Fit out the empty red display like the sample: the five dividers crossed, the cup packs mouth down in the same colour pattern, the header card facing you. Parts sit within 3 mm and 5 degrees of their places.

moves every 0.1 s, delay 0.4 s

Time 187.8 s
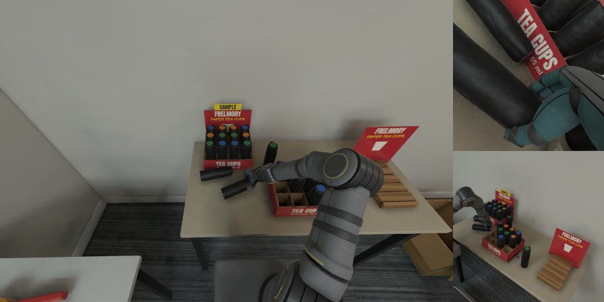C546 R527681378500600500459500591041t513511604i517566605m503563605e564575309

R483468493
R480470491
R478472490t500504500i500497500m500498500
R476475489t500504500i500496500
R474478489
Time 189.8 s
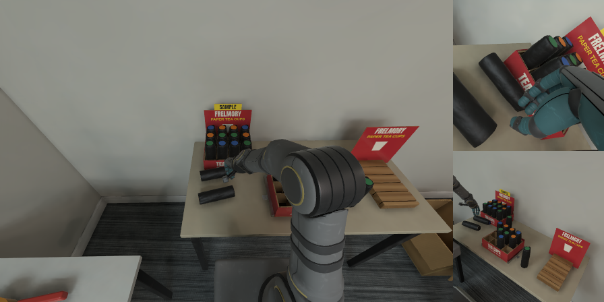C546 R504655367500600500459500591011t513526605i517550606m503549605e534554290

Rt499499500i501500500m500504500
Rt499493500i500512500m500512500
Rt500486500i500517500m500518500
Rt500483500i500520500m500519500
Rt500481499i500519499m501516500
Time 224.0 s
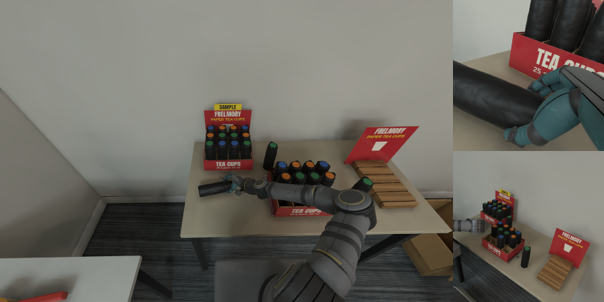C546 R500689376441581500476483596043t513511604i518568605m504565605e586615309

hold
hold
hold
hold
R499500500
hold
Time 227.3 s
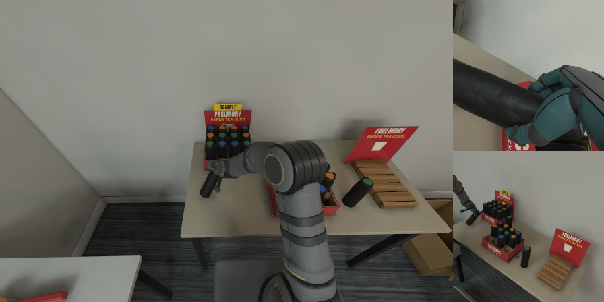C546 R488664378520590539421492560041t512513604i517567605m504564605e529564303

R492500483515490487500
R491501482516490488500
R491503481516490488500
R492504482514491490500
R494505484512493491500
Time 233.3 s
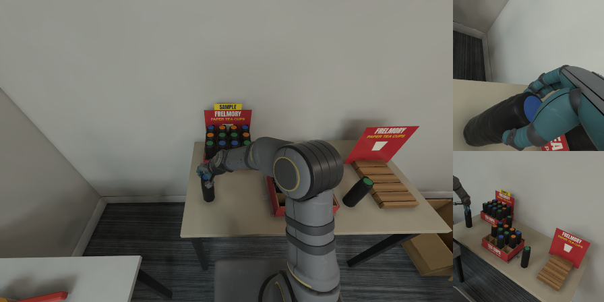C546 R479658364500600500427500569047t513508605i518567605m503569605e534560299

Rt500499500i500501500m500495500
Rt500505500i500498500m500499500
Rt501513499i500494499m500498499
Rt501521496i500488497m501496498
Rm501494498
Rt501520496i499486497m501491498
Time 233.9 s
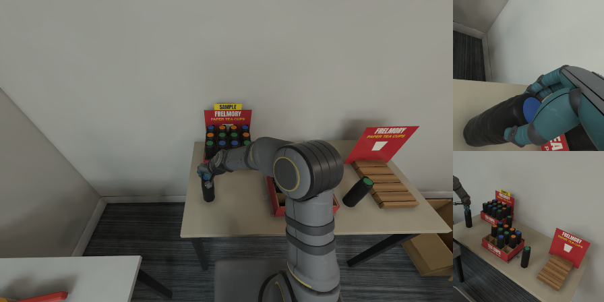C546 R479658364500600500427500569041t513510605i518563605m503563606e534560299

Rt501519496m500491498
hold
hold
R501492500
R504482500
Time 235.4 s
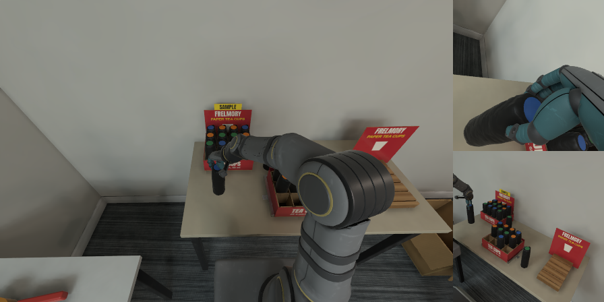C546 R499636361500600500427500569036t513514604i518561605m503563605e540550280

R568467490
R568466490
R568466490
R568467490
R568467490
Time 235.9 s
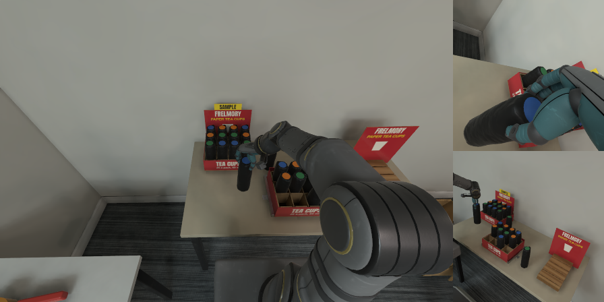C546 R525623357500600500427500569036t513514604i518561605m503563605e541548269

R568467490
R568467490
R567471490
R563489491
R556511492
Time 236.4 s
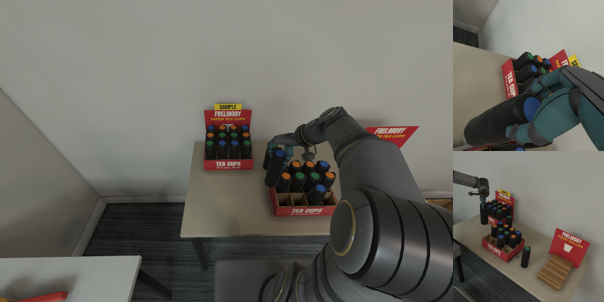C546 R549611354500600500427500569036t513514604i518561605m503563605e543548268

R539538495
R522556497
R508567499
R502568500
R500558500
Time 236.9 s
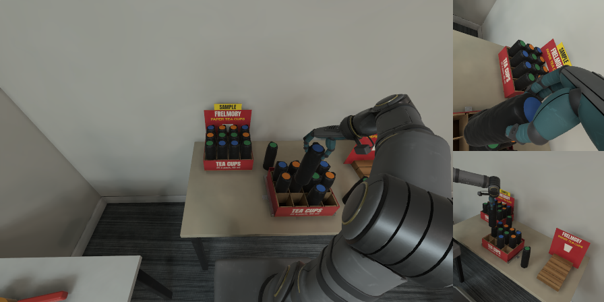C546 R575607350500600500427500569036t513514604i518561605m503563605e550549274

R500543500
R500525500
R500512500
hold
R500501500
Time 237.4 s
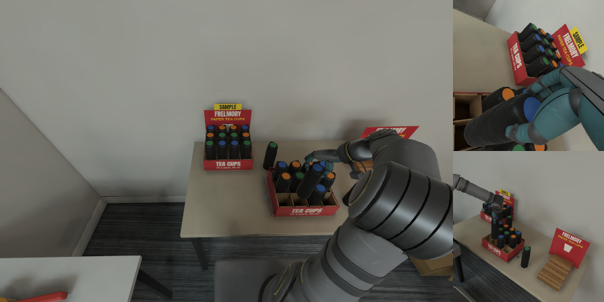C546 R577630350500600500427500569036t513514604i518561605m503563605e554552279

hold
hold
R499502500
R498505499
R497508499
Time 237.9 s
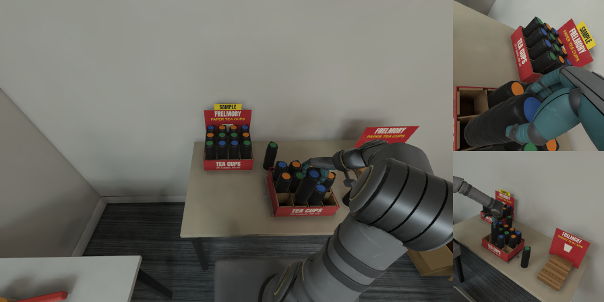C546 R577634350500600500427500569036t513514604i518561605m503563605e555552280

R498509500
R499509500
R500508501
hold
R500503500
R500501500
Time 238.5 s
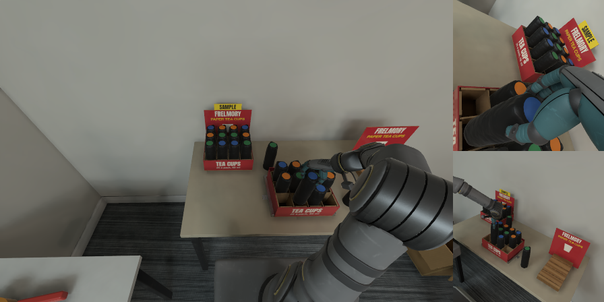C546 R577637350500600500427500569036t513514604i518561605m503563605e555552281

hold
hold
R500505501
R500512501
R500525501
R501535500
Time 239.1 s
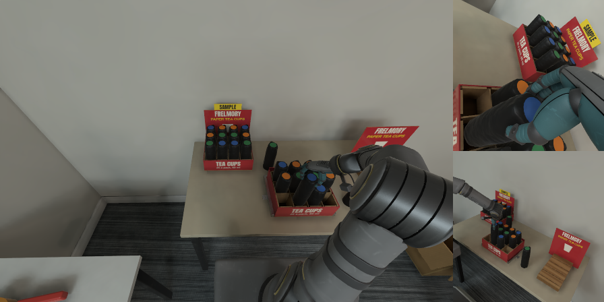C546 R577639349500600500427500569036t513514604i518561605m503563605e556553281

R500539500
R500537500
R500530500
R500522500t501515497i500491498m500494498
R500513500t500505500i500497500m500498500
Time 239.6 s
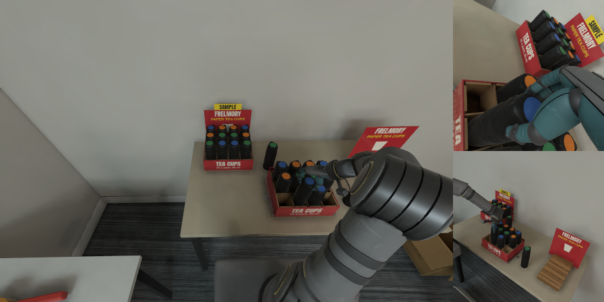C546 R577650350500600499427500569036t513514604i518561605m503563605e559555285

Rt500499500i500501500m500501500
Rt500499500i500501500
Rt500499500i500502500m500502500
Rt500499500i500502500m500502500
Rt500497500i500506500m500505500
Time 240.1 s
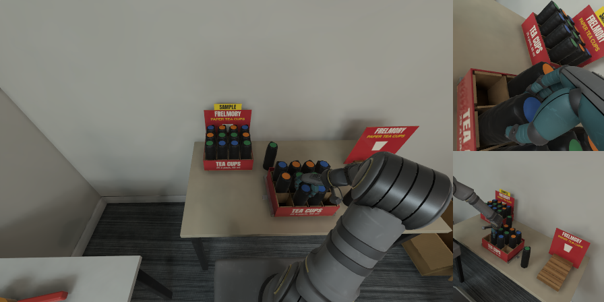C546 R577657350500600500427500569039t513512605i518562605m503563606e562558288

hold
Rt500499500
Ri500501500
hold
hold
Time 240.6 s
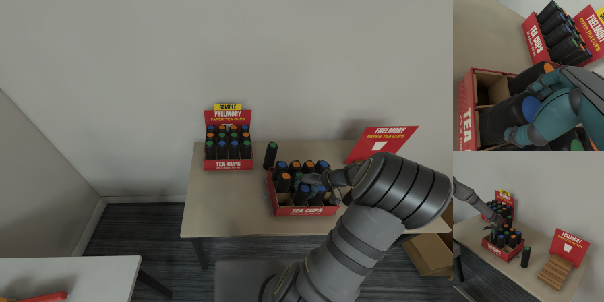C546 R577657350500600500427500569047t513509605i518568605m503568605e562558288

R500492501t500498500i500503500m500502500
R501482501
R503465501500501500500
R507453501500503500500
R524455503499508500500
R543466505499514500500
R559481508499519500500
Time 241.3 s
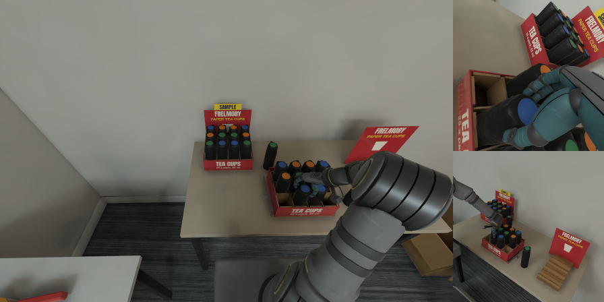C546 R577652350500600500427500569052t512507605i518572605m503571605e561556286

R568491509500523500500
R571497509500524500500
R572500509501524500500
R573501509500524500500
R573501509500524499500
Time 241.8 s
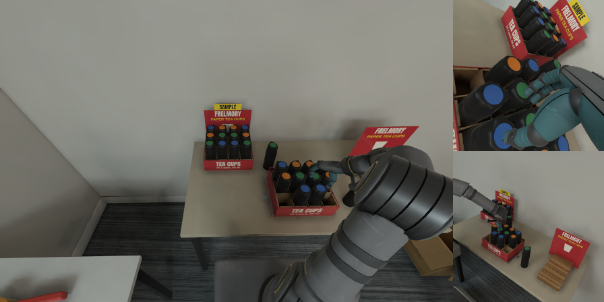C546 R593640352500600499441501581052t512507605i518572605m503571605e562556285

R573501509500525499500
R571502509501525499500
R568508509501523499500
R561514508501521499500
R545520506500515499500
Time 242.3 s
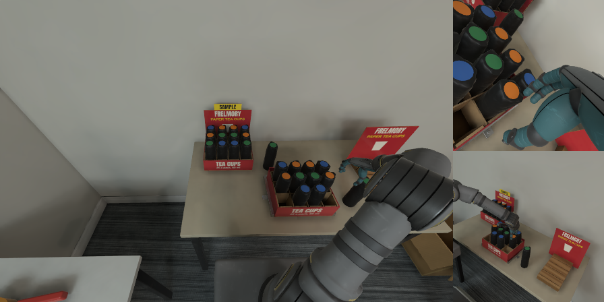C546 R624640356499600499474501597052t512507605i518572605m503571605e573564290

R526522504
R511517502500504500500
hold
hold
hold
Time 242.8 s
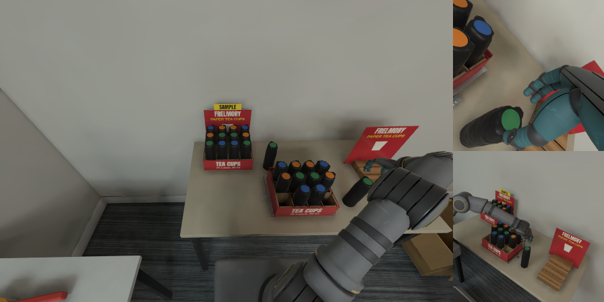C546 R643646359499600499496501600052t512507605i518572605m503571605e582576295

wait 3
R499505501
R499511501
R498520502
R497525502t500503500i500497500m500497500
R496525503t500505500i500495500m500495500
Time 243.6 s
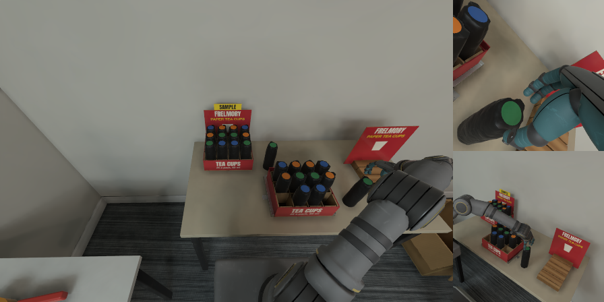C546 R644648359499600499497501600052t512507605i518572605m503571605e584577295

R497522502e501507505
R498514502t500504500i500495500m500495500
Rt500504500i500495500m500495500
Rt500504500i500495500m500495500
Rt500501500i500499500m500499500
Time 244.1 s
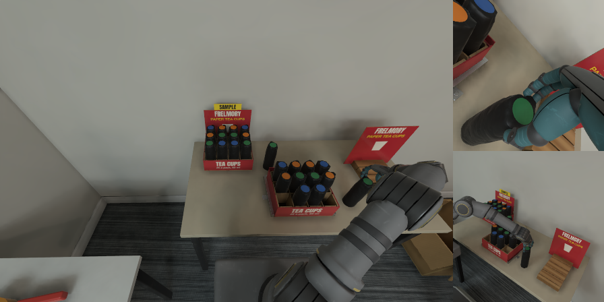C546 R643657359499600499497501600044t513511605i518568605m503567605e585580296

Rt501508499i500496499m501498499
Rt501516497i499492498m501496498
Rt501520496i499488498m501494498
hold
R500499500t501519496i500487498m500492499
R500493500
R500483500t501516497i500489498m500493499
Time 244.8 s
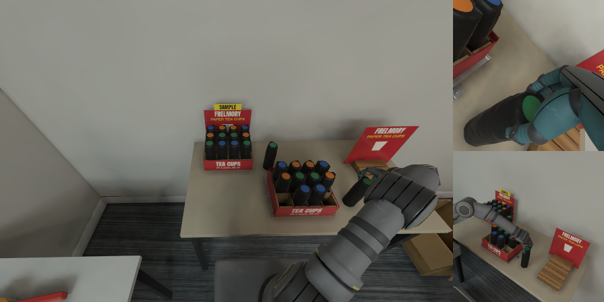C546 R643658360499600499497501600038t513514604i518564605m504564605e585581297

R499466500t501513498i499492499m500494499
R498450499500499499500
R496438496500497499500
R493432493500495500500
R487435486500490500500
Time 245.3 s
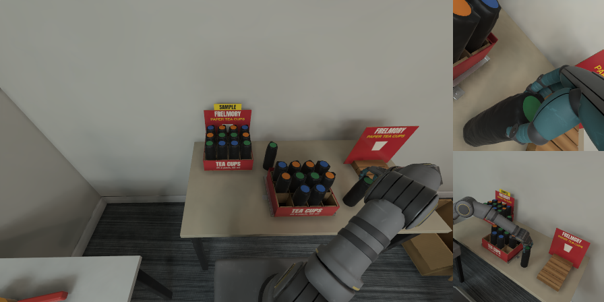C546 R643652360499600499497501600036t513514604i518562605m503564606e584579297

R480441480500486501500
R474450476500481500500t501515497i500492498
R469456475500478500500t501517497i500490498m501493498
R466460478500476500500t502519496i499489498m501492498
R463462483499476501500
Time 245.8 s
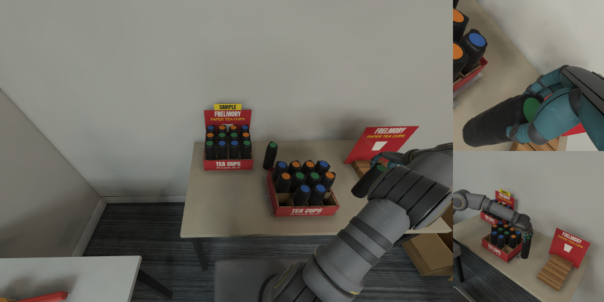C546 R638628355500600500486500599036t513514604i518562605m503564606e579570292

R462463489499475501500
R460464495499475501500
R458464502500475501500
R458468507500476500500
R461489510500478500500
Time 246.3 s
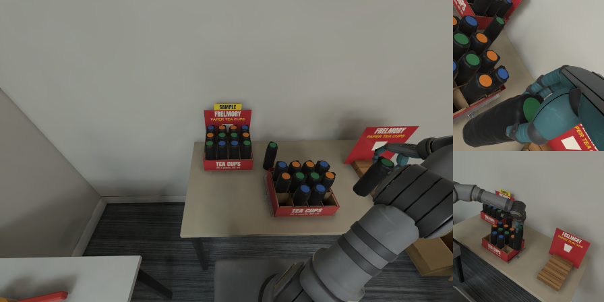C546 R626613348500600499459501591036t513515604i518562605m503563606e573562286

R467515510500482500500t500516497i500491498m500493498
R477542508500487501500t500513498i500493499m500494498
R486558506
R493565503499496500500
R496565501t501516497i499491498
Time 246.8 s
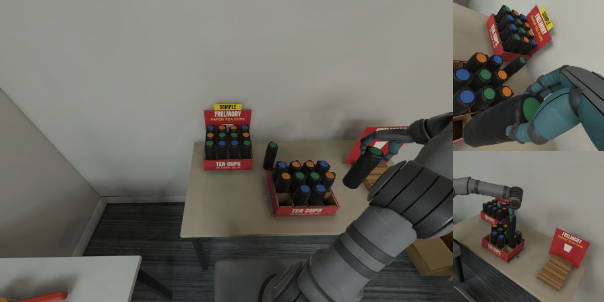C546 R610607350500600499431501573036t513515604i518562605m503563606e568559286

R498554500500499500500t501518496i499490498m501493498
R499540500t501519496
R500523500
Rt500513498i499493499m500494499
hold
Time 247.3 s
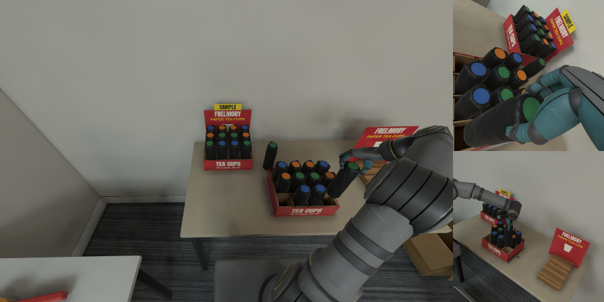C546 R607629351500600499427501569036t513514604i518562605m503563605e570561288

hold
hold
R500503501
R500505501
R500508501
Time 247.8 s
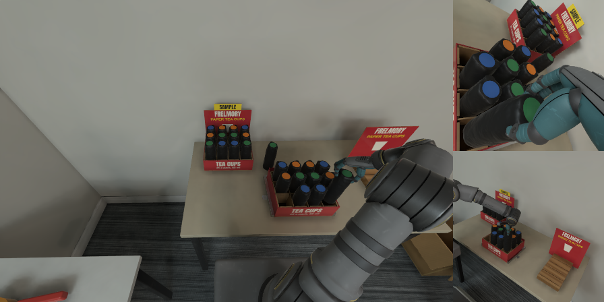C546 R607635351500600499427500569036t513514604i518562606m503563606e571562289

R500509501
R499510500
R499509500
hold
hold
hold
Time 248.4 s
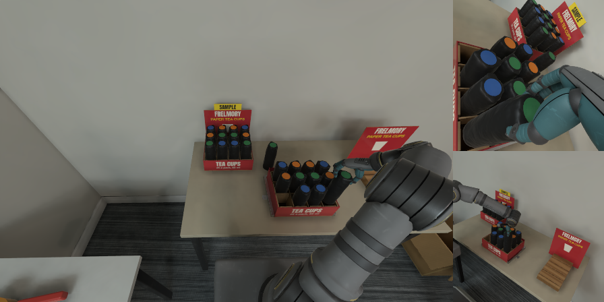C546 R607638351500600499427500569036t513514604i518562606m503563606e571563290

R500500501
hold
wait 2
R500505500
R500512500
R500525500e503507507
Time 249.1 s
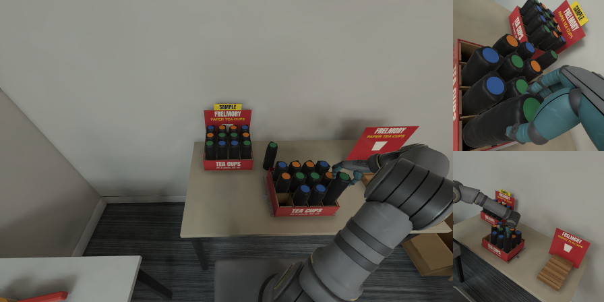C546 R607639351500600499427500569036t513514604i518562606m503563606e572563290

R500535499
R500539500
R500537499
R500529500
R499521500t500510499i500495499m501495499
R500512500t500503500i500498500m500498500
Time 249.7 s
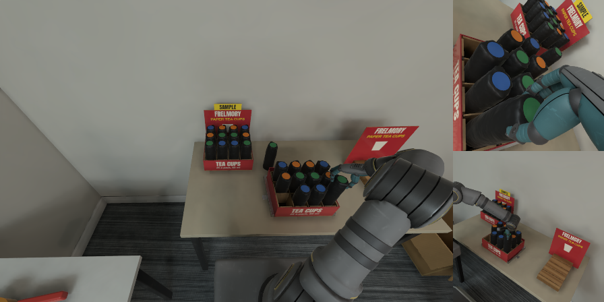C546 R607647351500600499427500569036t513514604i518562606m503563606e574566293

R500506500t500499500i500501500m500501500
R500502500t500499500i500502500
Rt500499500i500502500m500502500
Rt500498500i500502500m500503500
Rt500496500i500506500m500505500
